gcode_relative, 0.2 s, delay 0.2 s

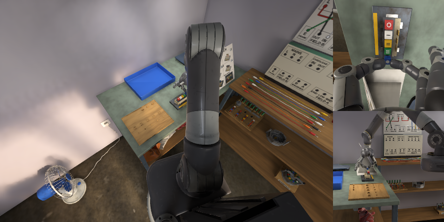R 618 -218 90, 3 -1 -100, 93 36 2, 8, tips 0 -19 158, 30 100 175, 0 13 160, -30 95 176. Camera 21 134 830, 54 -18 -82, -31 -95 0

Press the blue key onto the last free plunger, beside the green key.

G91 G1 X0.0 Y0.0 Z0.0 A0.0 B0.0 C0.0 S0.0
